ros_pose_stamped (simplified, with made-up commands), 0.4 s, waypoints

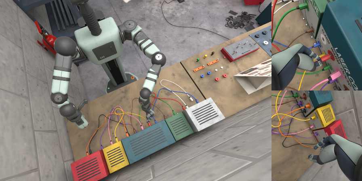R 484 -284 320, -39 -20 -90, 91 8 -42, 12, tips 12 22 105, 13 57 105, 5 36 62, -8 34 55. L 635 76 143, 58 -56 -59, -1 -72 69, 0, tips 12 -33 103, 13 -48 106, 5 -37 58, -8 -34 52. Base. Camera 732 16 1092, -35 7 -93, 41 91 -8
right_pose: {position: {x: 0.4844, y: -0.2837, z: 0.3199}, orientation: {x: -0.645, y: -0.730, z: 0.211, w: 0.084}}
right_gripper: {position: 0.0120}
right_thumb: {thumb_x: 0.0123, thumb_y: 0.0219, thumb_z: 0.1046}
right_index: {index_x: 0.0127, index_y: 0.0566, index_z: 0.1051}
right_middle: {middle_x: 0.0052, middle_y: 0.0364, middle_z: 0.0622}
right_ring: {ring_x: -0.0083, ring_y: 0.0337, ring_z: 0.0554}
left_pose: {position: {x: 0.6349, y: 0.0763, z: 0.1434}, orientation: {x: 0.884, y: 0.111, z: 0.284, w: 0.355}}
left_gripper: {position: 0.0000}
left_thumb: {thumb_x: 0.0117, thumb_y: -0.0329, thumb_z: 0.1034}
left_index: {index_x: 0.0132, index_y: -0.0477, index_z: 0.1062}
left_middle: {middle_x: 0.0049, middle_y: -0.0366, middle_z: 0.0576}
left_ring: {ring_x: -0.0081, ring_y: -0.0337, ring_z: 0.0515}
base: {forward: 0.0000, left: 0.0000, turn_left: 0.000}

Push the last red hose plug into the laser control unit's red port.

right_pose: {position: {x: 0.4871, y: -0.2840, z: 0.3184}, orientation: {x: -0.644, y: -0.730, z: 0.212, w: 0.085}}
right_gripper: {position: 0.0118}
right_thumb: {thumb_x: 0.0118, thumb_y: 0.0216, thumb_z: 0.1046}
right_index: {index_x: 0.0125, index_y: 0.0563, index_z: 0.1050}
right_middle: {middle_x: 0.0052, middle_y: 0.0363, middle_z: 0.0622}
right_ring: {ring_x: -0.0083, ring_y: 0.0341, ring_z: 0.0553}
left_pose: {position: {x: 0.6520, y: 0.0745, z: 0.1495}, orientation: {x: 0.879, y: 0.112, z: 0.294, w: 0.358}}
left_gripper: {position: 0.0001}
left_thumb: {thumb_x: 0.0151, thumb_y: -0.0526, thumb_z: 0.0944}
left_index: {index_x: 0.0182, index_y: -0.0223, index_z: 0.0940}
left_middle: {middle_x: 0.0049, middle_y: -0.0367, middle_z: 0.0550}
left_ring: {ring_x: -0.0081, ring_y: -0.0337, ring_z: 0.0487}
base: {forward: 0.0003, left: 0.0000, turn_left: 0.000}
